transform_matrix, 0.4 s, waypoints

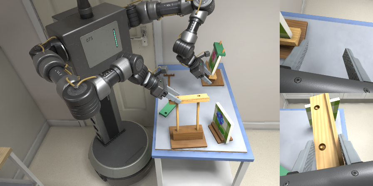R 544 58 263, 63 46 -62, 70 -68 21, 46. L 497 400 139, 47 45 -76, 59 -80 -10, 66. Camera 954 -467 894, -59 46 -66, 69 71 -11
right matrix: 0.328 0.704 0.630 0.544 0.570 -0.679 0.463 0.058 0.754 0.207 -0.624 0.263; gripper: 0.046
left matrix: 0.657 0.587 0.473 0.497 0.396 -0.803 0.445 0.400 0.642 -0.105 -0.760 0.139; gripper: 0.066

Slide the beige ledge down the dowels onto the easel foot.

right matrix: 0.330 0.703 0.630 0.561 0.570 -0.680 0.461 0.041 0.752 0.207 -0.625 0.155; gripper: 0.036
left matrix: 0.657 0.587 0.473 0.497 0.396 -0.803 0.446 0.400 0.642 -0.105 -0.760 0.139
